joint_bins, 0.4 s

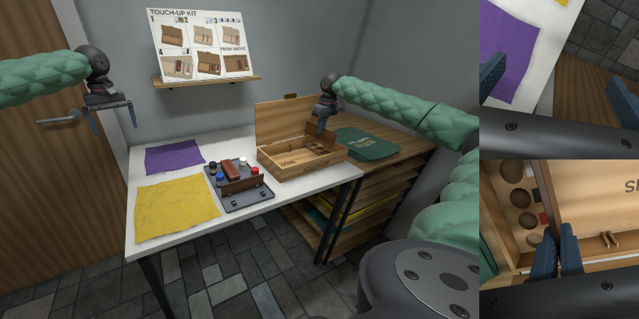R joints 73 91 -65 89 91 -98 5, 600 -841 150, -1 1 -100, 13 99 1, 5. L joints 101 14 -88 70 98 -97 57, 904 -66 247, 0 0 -100, 0 100 0, 110. Torso joints 541. Base. Head -35 32. Camera 135 -58 521, 69 -48 -54, -57 -82 0

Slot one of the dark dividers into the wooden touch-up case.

123 127 125 124 127 136 129 0 128 128 128 128 128 128 128 255 128 128 128 128 128 128
